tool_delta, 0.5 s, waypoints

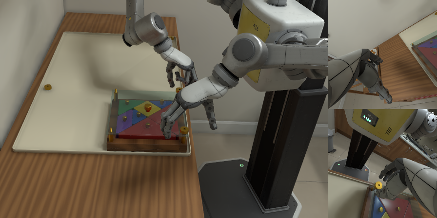R 99 699 1163, 0 100 -1, 97 -1 -23, 35, tips 14 25 134, 25 76 135, 7 76 135, -11 43 71. L 99 577 765, 0 100 0, 97 0 24, 104, tips 9 10 133, 25 -112 135, 6 -113 135, -11 -113 131. Base. Camera 810, 3 57 82, 100 -6 0

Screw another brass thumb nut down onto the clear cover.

R500501500500502378501t500499500m500500500r500500500 L500501500 B500500500
